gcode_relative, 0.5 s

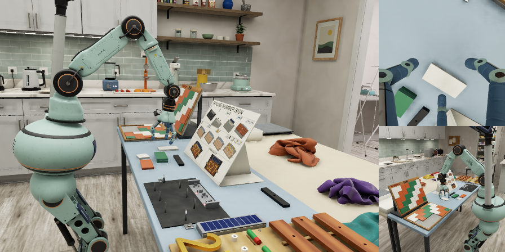R 416 -24 851, -15 3 -99, 98 -9 -16, 92, tips 0 -54 147, 46 27 147, -47 27 147. Base. Camera -56 -1372 1232, 41 89 -21, 91 -41 3

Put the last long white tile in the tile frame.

G91 G1 X-2.6 Y-24.4 Z-11.1 A-0.4 B-0.3 C-0.6 S92.0
